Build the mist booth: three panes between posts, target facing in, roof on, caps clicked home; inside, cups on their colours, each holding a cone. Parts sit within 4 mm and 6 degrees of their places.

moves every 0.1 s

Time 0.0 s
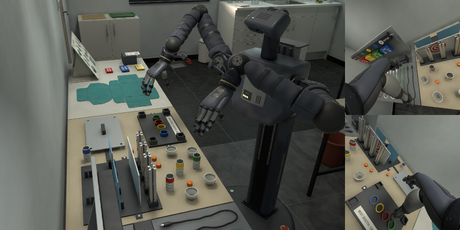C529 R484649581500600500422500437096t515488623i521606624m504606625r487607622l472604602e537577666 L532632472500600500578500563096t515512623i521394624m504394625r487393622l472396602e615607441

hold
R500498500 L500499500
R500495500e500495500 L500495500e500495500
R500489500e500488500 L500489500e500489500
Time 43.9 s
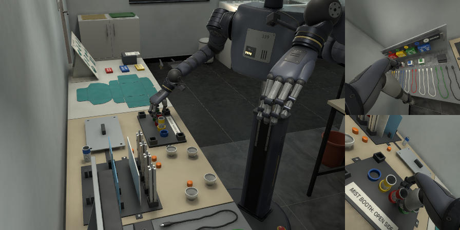C529 R484694601500600500414500448027t516526624i525568625m505567625r490543556l478542551e561618663 L560580402500600500571500571096t515512623i521394624m504394625r487393622l472396602e649564434

Rt500497500i500503500m500503500
Ri500503500m500503500
Ri500503500
Rt500499500r500499502l500500503
Rt500499500i499501500m501501500r500498506l501498505
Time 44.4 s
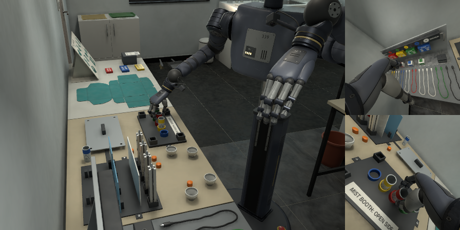C529 R484694601500600500414500448033t515523624i525571625m505571625r490543556l478542552e561619663 L559580403500600500571500571096t515512623i521394624m504394625r487393622l472396602e649564434

Rr500498504l500499503
Rr500498506l501498505
Rr500499505
Rt500499500
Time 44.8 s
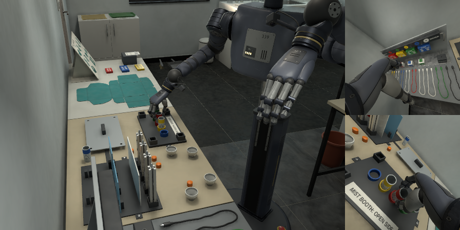C529 R484694601500600500414500448034t515523624i524572625m506571625r490540563l479539558e561619663 L559580402500600500571500571096t515512623i521394624m504394625r487393622l472396602e649564434

R500498500t500495500i500504500m500504500l500500502
R500491500r500500501
R499484500i500504500m500504500
R497477498
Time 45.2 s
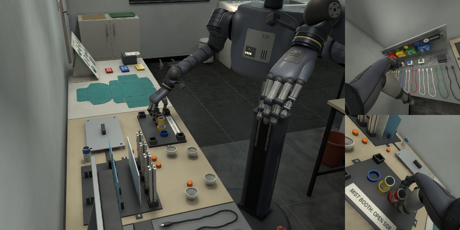C529 R484690601500600500414500448042t515518624i524576625m506575625r490540566l479539559e561617664 L559580402500600500571500571096t515512623i521394624m504394625r487393622l472396602e649564434

R493474493500501500500
R483479483500502500500
R472486473500503500500
R465491466500503500500
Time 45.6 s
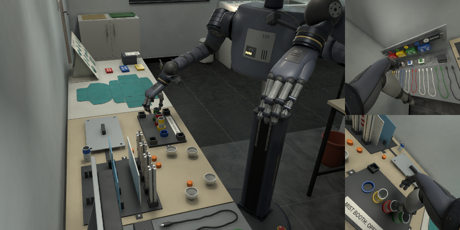C529 R477681593500600500413500451043t515518624i524576625m506576625r490540566l479539560e553620662 L560580403500600500571500571096t515512623i521394624m504394625r487393622l472396602e649564434

R462494464500503500500
R461496463500504500500
R462496463500504500500
R462497463500504500500
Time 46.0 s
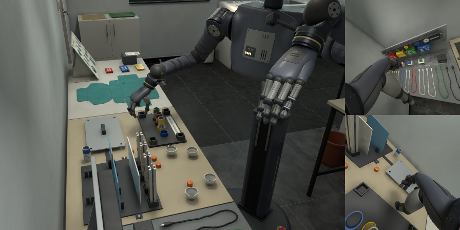C529 R461679577501600500410501456043t515518624i524576625m506576625r490540566l479539560e534631650 L559580403500600500571500571096t515512623i521394624m504394625r487393622l472396602e649564434

R462498463500504501500
R461498463499503501500
R462499463499503500500
R462500463500504500500
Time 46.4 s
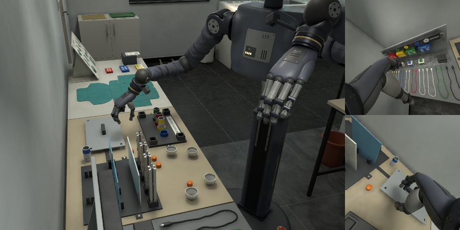C529 R444679561501600500408501460043t515518624i524576625m506576625r490540566l479539560e518637632 L559580403500600500571500571096t515512623i521394624m504394625r487393622l472396602e649564434

R462500462500504501500
R462501462500504501500
R462502463499504501500
R462503463499503501500
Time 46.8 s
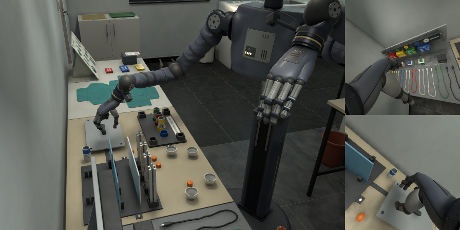C529 R427680544501600500406501466043t515518624i524576625m506576625r490540566l479539560e506638610 L559580402500600500571500571096t515512623i521394624m504394625r487393622l472396602e649564434

R462505463500503501500
R463507464500504501500
R466509467499504501500
R476512476
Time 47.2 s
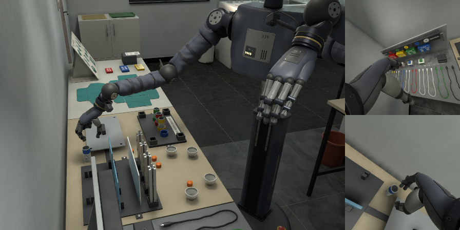C529 R411683529501600500404501471044t515518624i524576625m506576625r490540566l479539560e496631587 L559580402500600500571500571096t515512623i521394624m504394625r487393622l472396602e649564434

R486513486500501501500
R494510495
R499504499
hold
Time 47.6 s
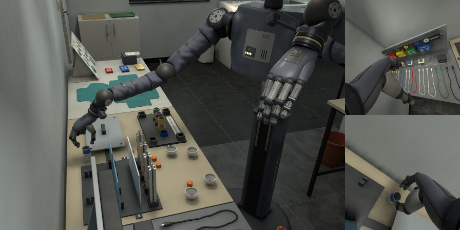C529 R407687525500600500404500472044t515518624i524576625m506576625r490540566l479539560e494628580 L559580402500600500571500571096t515512623i521394624m504394625r487393622l472396602e649564434

hold
hold
R500506500
R501511501
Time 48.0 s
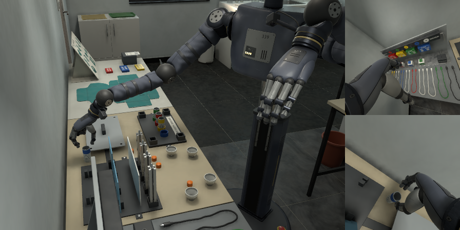C529 R407688525500600500404500472044t515518624i524576625m506576625r490540566l479539560e494628580 L559580402500600500571500571096t515512623i521394624m504394625r487393622l472396602e649564434

R501515500
R501518500
R500517500
R500513500
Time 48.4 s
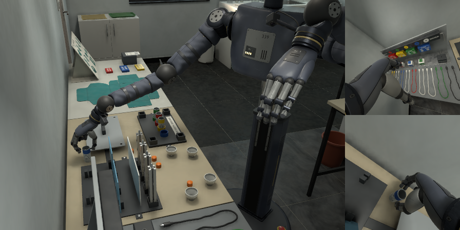C529 R408695525500600500404500472044t515518624i524576625m506576625r490540566l479539560e495627577 L559580403500600500571500571096t515512623i521394624m504394625r487393622l472396602e649564434

R500507500
hold
hold
Rt500505500i500496500m500496500
Rt500512500i500488500m500489500
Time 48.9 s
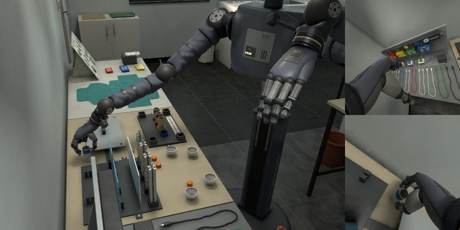C529 R408697525500600500404500472042t515519624i524576625m506575625r490540566l479539560e495627576 L559580403500600500571500571096t515512623i521394624m504394625r487393622l472396602e649564434

Rt500512500i500488500m500489500
Rt500504500i500495500m500495500
Rt500503499m500500499l500500499
Rt501510497i499498498m500498498r500500497l500500497
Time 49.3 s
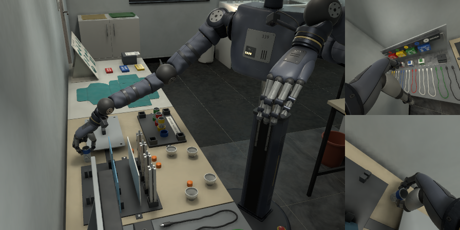C529 R408697525500600500404500472028t515525624i524568626m506568625r490540566l479539559e495627576 L559580402500600500571500571096t515512623i521394624m504394625r487393622l472396602e649564434

Rt501515496i499495498m500495498l501500497
Rt501513497i499494498
Rt501513497i499492499m499492498r500500497l501501498
Rl500500498
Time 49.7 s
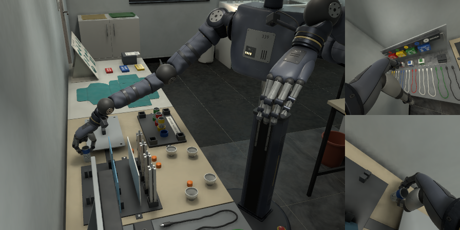C529 R408697525500600500404500472025t515528624i523568625m506568625r491540562l479540556e495627576 L559580402500600500571500571096t515512623i521394624m504394625r487393622l472396602e649564434

Rr500500497l500500498
R500498500m500493498r500500497l500500498
R502492501
R505485503r499501497l500501498
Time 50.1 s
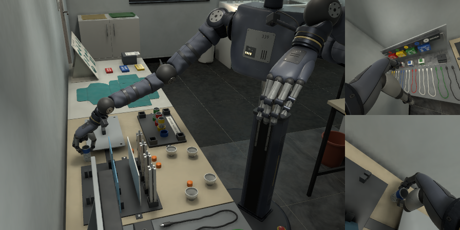C529 R408695525500600500404500472025t515527624i523567625m506568625r491540559l479540554e495628577 L559580402500600500571500571096t515512623i521394624m504394625r487393622l472396602e649564434

R516481510
R529480518
R540483524r500501499l500501499
R545486526e524519551
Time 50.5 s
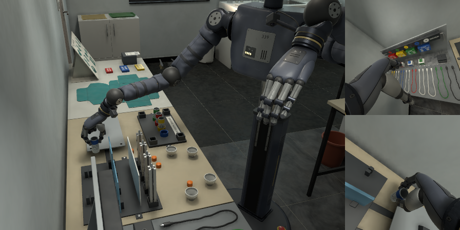C529 R419687532500600500404500472025t515527624i523567625m506568625r490541557l478541552e502637593 L559580402500600500571500571096t515512623i521394624m504394625r487393622l472396602e649564434

R548490527
R548493527r500502499
R548494527
R548495527
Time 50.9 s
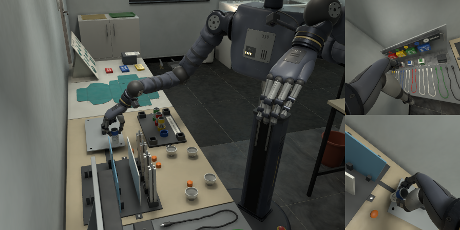C529 R440683543499600500404499472025t515527624i523567625m506568625r490543556l478542551e514643614 L559580402500600500571500571096t515512623i521394624m504394625r487393622l472396602e649564434

R548497528
R548498529
R548499528
R548500528
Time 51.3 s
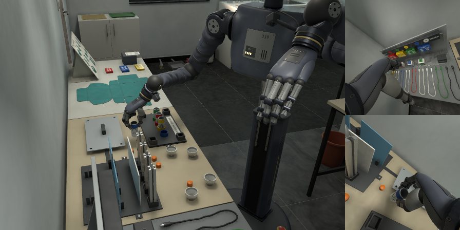C529 R461682556499600500404499472025t515527624i523567625m506568625r490543556l478542551e528643631 L559580403500600500571500571096t515512623i521394624m504394625r487393622l472396602e649564434

R548501528e537490536
R548501527e538487534
R547503526e541485531
R544505525e542484527
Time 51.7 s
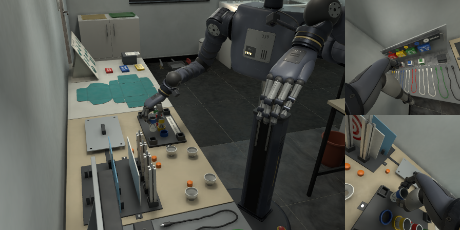C529 R482682568500600500404500472025t515527624i523567625m506568625r490543556l478542551e546638646 L559580403500600500571500571096t515512623i521394624m504394625r487393622l472396602e649564434

R534508520e534486519
R522510513e524491511
R511508506e512496505
hold
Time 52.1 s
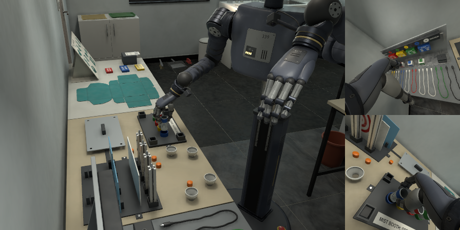C529 R492686574500600500404500472025t515527624i523567625m506568625r490543556l478542551e557633652 L560580403500600500571500571096t515512623i521394624m504394625r487393622l472396602e649564434

hold
hold
hold
R500505500
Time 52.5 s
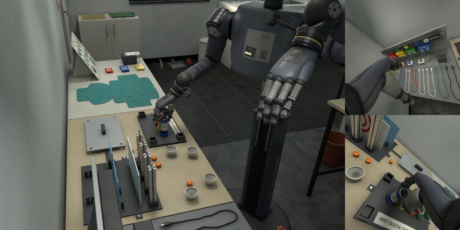C529 R492686574500600500404500472025t515527624i523567625m506568625r490543556l478542551e557633652 L559580402500600500571500571096t515512623i521394624m504394625r487393622l472396602e649564434

R499510499
R499512499
R499513499
R500513500
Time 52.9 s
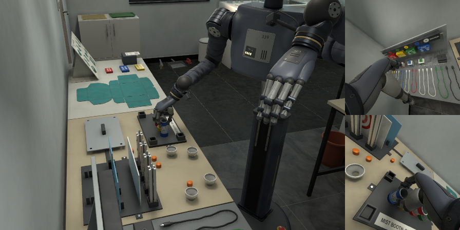C529 R492691574500600500404500472025t515527624i523567625m506568625r490543556l478542551e557635650 L559580402500600500571500571096t515512623i521394624m504394625r487393622l472396602e649564434

R501511500
R501506500
hold
hold
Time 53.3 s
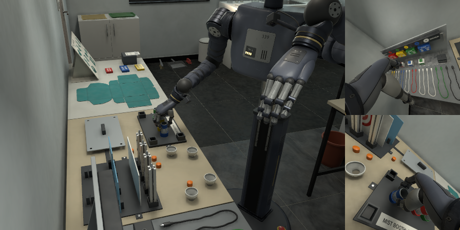C529 R492694574500600500404500472025t515527624i523567625m506568625r490543556l478542551e558635649 L560580403500600500571500571096t515512623i521394624m504394625r487393622l472396602e649564434

Rt500510497i500495498m500495498
Rt500503499i500498499m500498499
Rt500499500i500501500m500501500
Rt500498500i500503500m500502500
Rt500497500i500504500m500504500
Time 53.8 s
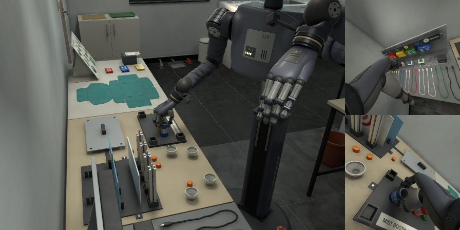C529 R492694574500600500404500472028t515525624i524568625m506569625r490543556l478542551e558635649 L559580402500600500571500571096t515512623i521394624m504394625r487393622l472396602e649564434

hold
Ri500503500m500502500r500499501l500500501
Rr500498504
Rt500499500r500499503l501498505
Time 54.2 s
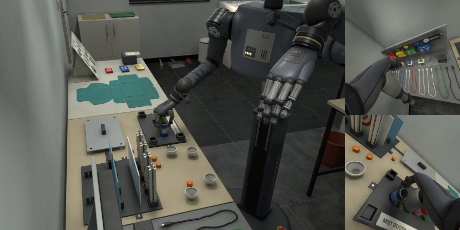C529 R492694574500600500404500472034t515523624i524572625m506572625r490542557l478542552e558635649 L559580402500600500571500571096t515512623i521394624m504394625r487393622l472396602e649564434

Rr500499507l500499503
Rr500499505
Rr500500504l501498503
Rr500500502l501498503
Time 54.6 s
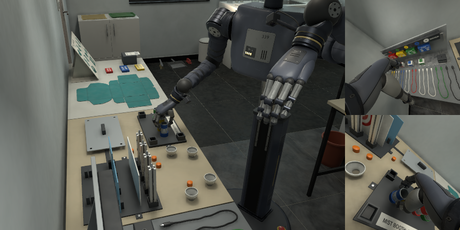C529 R492694574500600500404500472035t515523624i524572625m506572625r490541564l478540556e558635649 L559580402500600500571500571096t515512623i521394624m504394625r487393622l472396602e649564434

R500499500t500495500i500503500m500504500r500500502l501499503
R500491500
R500483499t500495500i500504500m500504500l500500501
R501478495t500490500i500510500m500510500l500500501
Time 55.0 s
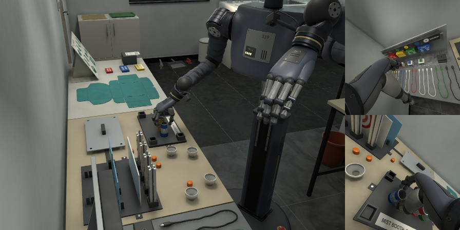C529 R492690574500600500404500472043t514518624i524575625m506576625r490541566l479539559e558635650 L559580402500600500571500571096t515512623i521394624m504394625r487393622l472396602e649564434

R503478488
R506486473e492515482
R509497458e493526467
R510505450e496530456
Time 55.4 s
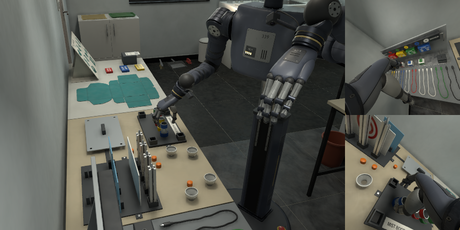C529 R495684563500600500404500472060t514510624i524584625m506584625r490541566l479539559e555641642 L559580403500600500571500571096t515512623i521394624m504394625r487393622l472396602e649564434

R512510447e499528453
R512514449e501523454
R510517454e502518458
R507518468e503511471
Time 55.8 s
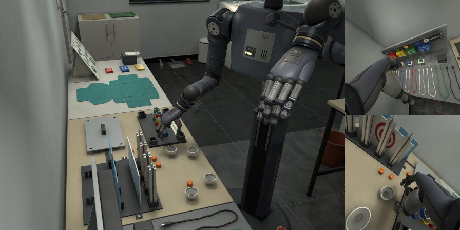C529 R500690541500600501404500472060t514509624i524584625m506584625r490541566l479539559e555651622 L560580402500600500571500571096t515512623i521394624m504394625r487393622l472396602e649564434

R505517482e503505485
R502512493
hold
hold
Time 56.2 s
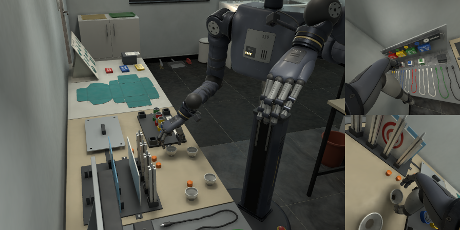C529 R501695536500600500404500472060t514509624i524584625m506584625r490541566l479539559e556653617 L559580402500600500571500571096t515512623i521394624m504394625r487393622l472396602e649564434

hold
R500500500
hold
R500501500
R500506500
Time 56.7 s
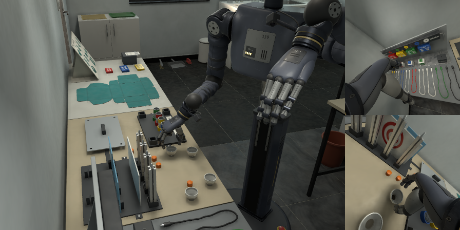C529 R501696536500600500404500472060t514509624i524584625m506584625r490541566l479539559e556653618 L559580402500600500571500571096t515512623i521394624m504394625r487393622l472396602e649564434

R500512500
R500515501
R500514501
R500508500
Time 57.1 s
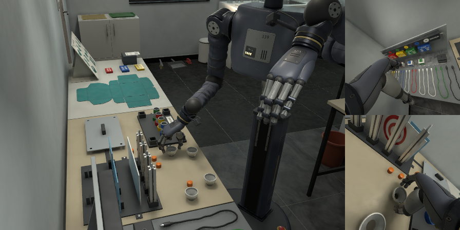C529 R501701536500600500404500472060t514509624i524584625m506584625r490541566l479539559e557653618 L559580402500600500571500571096t515512623i521394624m504394625r487393622l472396602e649564434

hold
R500500500
Rt501506500i500495500m500496500
Rt501512500i500488500m500488500
Rt500507501i500492501m500492501
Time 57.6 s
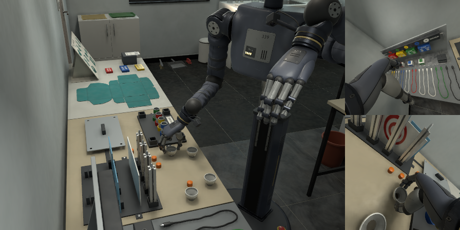C529 R501702536500600500404500472046t515516624i524577625m506577625r490541566l479539559e557653618 L559580402500600500571500571096t515512623i521394624m504394625r487393622l472396602e649564434

Rt500505500i500499500m500499500
Rt500509499i499499499m500500499r500500497l500501498
Rt501512498i499496499m500497499l501500497
Rt501509499m500496499l501501497
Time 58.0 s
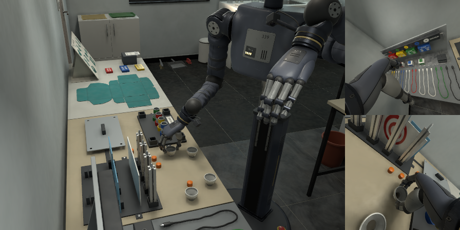C529 R501702536500600500404500472043t515520624i523578625m506578625r490541563l479539557e557653618 L559580402500600500571500571096t515512623i521394624m504394625r487393622l472396602e649564434

Rt501509499i500492499m500494499r500500497l501501497
Rm500494499
Rt501510498r500500497l500500498
Rt501511498r500500497l500500498
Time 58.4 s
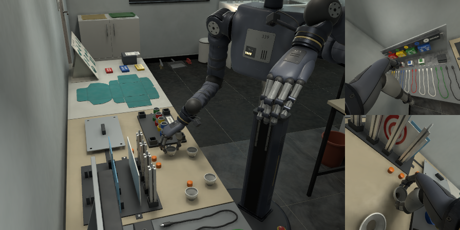C529 R501702536500600500404500472042t515519624i524576625m506576625r490541560l479540554e557653618 L559580402500600500571500571096t515512623i521394624m504394625r487393622l472396602e649564434

R500499500
R500492500r500501497l500501498
R499484502
R498474509
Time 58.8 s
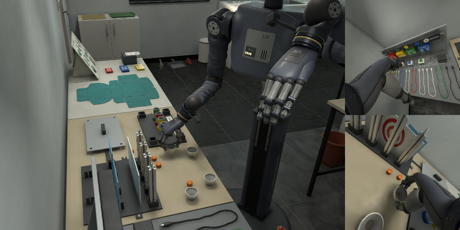C529 R501697537500600500404500472042t515519624i524576625m506576625r491541557l479541552e557653618 L559580402500600500571500571096t515512623i521394624m504394625r487393622l472396602e649564434

R496467518r499501499l500501499e494495516
R493466528
R491469537
R490473542
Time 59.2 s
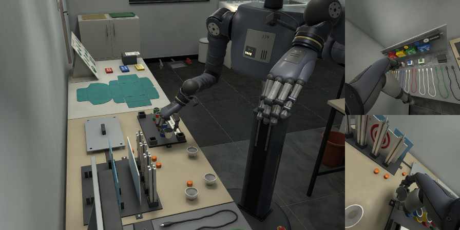C529 R497682550500600500404500472042t515519624i524576625m506576625r490542556l478542551e554649628 L559580402500600500571500571096t515512623i521394624m504394625r487393622l472396602e649564434

R489478544
R488482546
R488485547e500469544
R489488548e503464543
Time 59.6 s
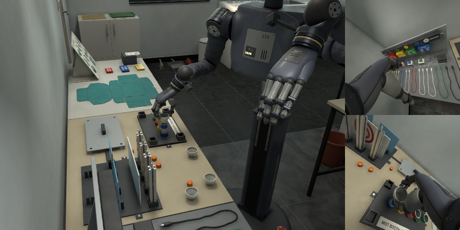C529 R492675570500600500404500472042t515519624i524576625m506576625r490542556l478542551e554638646 L559580402500600500571500571096t515512623i521394624m504394625r487393622l472396602e649564434

R489490549e508462540
R488492549e512461535
R488494549e514461530
R488498549e521468521
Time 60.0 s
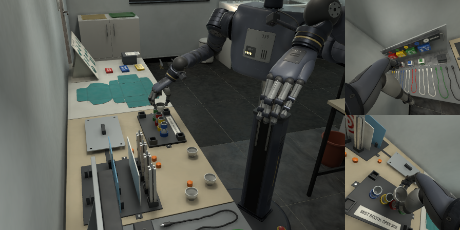C529 R487672592500600500404500472042t515519624i524576625m506576625r490542556l478542551e558621662 L559580403500600500571500571096t515512623i521394624m504394625r487393622l472396602e649564434

R488501549e529482509
R488505547e532496498
R490510542e528505492
R493514529e520511489
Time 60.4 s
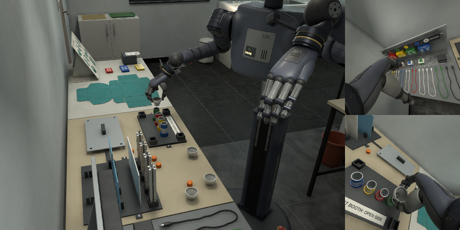C529 R482675611500600500404500472042t515519624i524576625m506576625r490542556l478542551e570617663 L560580403500600500571500571096t515512623i521394624m504394625r487393622l472396602e649564434

R496516516e513514487
R498511506e509513488
R500505501e506509492
Re503505496
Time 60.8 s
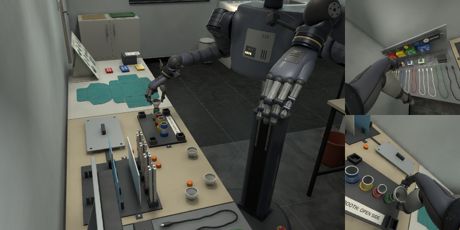C529 R481679614500600500404500472042t515519624i524576625m506576625r490542556l478542551e574622659 L559580402500600500571500571096t515512623i521394624m504394625r487393622l472396602e649564434

hold
hold
hold
R500505499
R500509498
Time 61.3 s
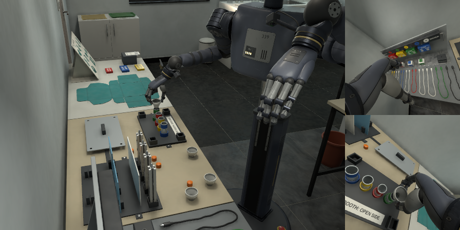C529 R481680614500600500404500472042t515519624i524576625m506576625r490542556l478542551e575622658 L559580403500600500571500571096t515512623i521394624m504394625r487393622l472396602e649564434

R500511499
R500510500
R500506500
R500502500
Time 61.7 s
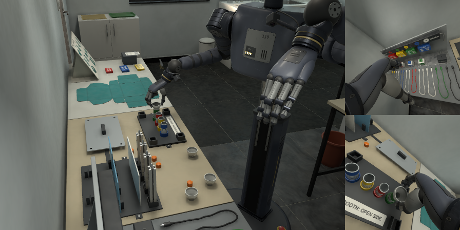C529 R481683613500600500404500472042t515519624i524576625m506576625r490542556l478542551e575624657 L559580402500600500571500571096t515512623i521394624m504394625r487393622l472396602e649564434

Rt502511498r500501499
hold
Rt502508499i499495500m500497500
Rt500503500i500498500m500499500r500499500
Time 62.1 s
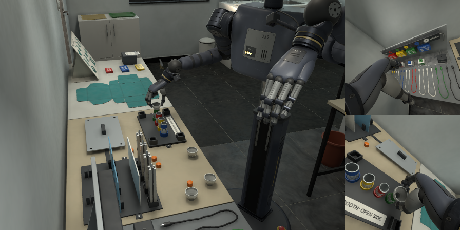C529 R481683613500600500404500472042t516519624i524576625m506576625r490543556l478542551e575624657 L559580402500600500571500571096t515512623i521394624m504394625r487393622l472396602e649564434

Rt499499500i500501500m500501500
Rt499498500i500502500m500502500
Rt499497500i500503500m500503500
Rt500497500i500503500m500503500
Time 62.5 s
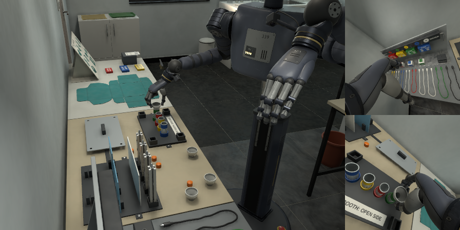C529 R481684613500600500404500472047t515517624i524578625m506579625r490542556l478542551e575624657 L559580402500600500571500571096t515512623i521394624m504394625r487393622l472396602e649564434

Rt500497500r500500501l500500501
Rt500497500r500500503l500499501
Rr500499503l501498505
Rr500499507l500499503
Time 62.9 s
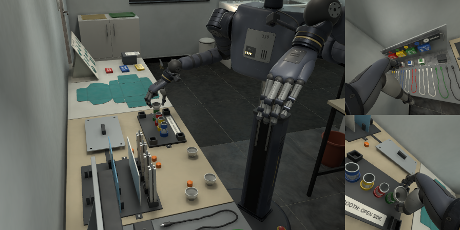C529 R481684613500600500404500472052t515513624i524580625m506581625r490541559l478541553e575624657 L559580402500600500571500571096t515512623i521394624m504394625r487393622l472396602e649564434

Rl501499505
Rl500499504
Rr500500502l501499504
R500499500t500496500i499504500m500504500r500500502l500500502
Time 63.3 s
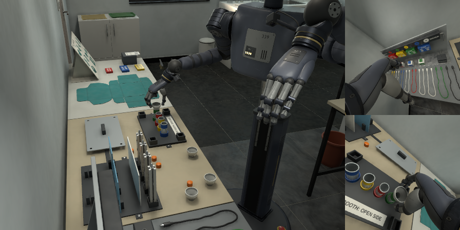C529 R481684613500600500404500472053t515513624i524581625m506581625r490541564l479539558e575624657 L559580402500600500571500571096t515512623i521394624m504394625r487393622l472396602e649564434

R500492500
R501484499
R505481491500498500500
R511483480499494500500t500499500
